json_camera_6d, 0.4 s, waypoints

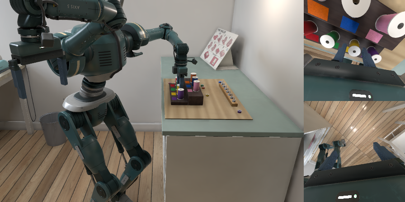R -283 -38 661, 0 92 40, -59 33 -74, 110. L 159 -85 1420, 0 92 40, 15 40 -91, 47. Base. Camera 568, 0 -92 -40
{"right": {"position": [-0.283, -0.038, 0.661], "rotation": [0.810, 0.233, -0.538, -0.587, 0.327, -0.741], "gripper": 0.110}, "left": {"position": [0.159, -0.085, 1.420], "rotation": [0.989, -0.060, 0.133, 0.146, 0.396, -0.906], "gripper": 0.047}, "base": [0.000, 0.000, 0.000]}

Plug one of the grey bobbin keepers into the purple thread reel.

{"right": {"position": [-0.283, -0.038, 0.661], "rotation": [0.810, 0.233, -0.538, -0.587, 0.327, -0.741], "gripper": 0.110}, "left": {"position": [0.183, -0.136, 1.387], "rotation": [0.990, -0.061, 0.130, 0.143, 0.394, -0.908], "gripper": 0.047}, "base": [0.000, 0.000, 0.001]}
